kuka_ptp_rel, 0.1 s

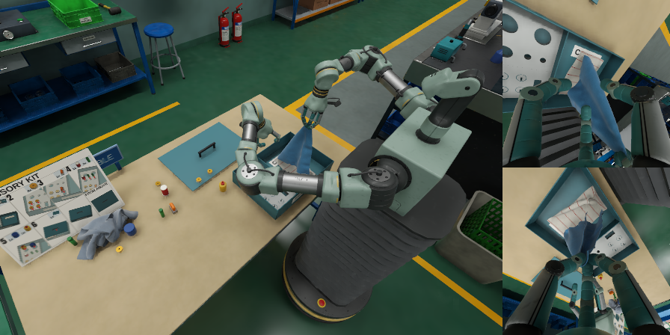R joints 101 21 -86 110 -113 108 128, 425 -22 335, 0 9 -100, -28 96 8, 0, tips 0 -8 149, 7 6 149, -3 5 146. L joints 75 36 -70 90 -111 94 -14, 539 100 245, -3 -50 -87, 82 -51 26, 50, tips 0 33 147, 29 -17 146, -28 -17 146. Torso joints 455. Base. Camera 18 794 1062, 42 -48 -77, -70 -71 5

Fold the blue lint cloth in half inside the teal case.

R: PTP_REL {A1 1.33, A2 0.40, A3 -0.04, A4 -0.93, A5 0.98, A6 0.89, A7 -2.56}
R: GRIP(4.9)
L: PTP_REL {A1 -1.15, A2 0.83, A3 1.36, A4 0.53, A5 1.29, A6 -0.46, A7 2.06}
L: GRIP(50.5)
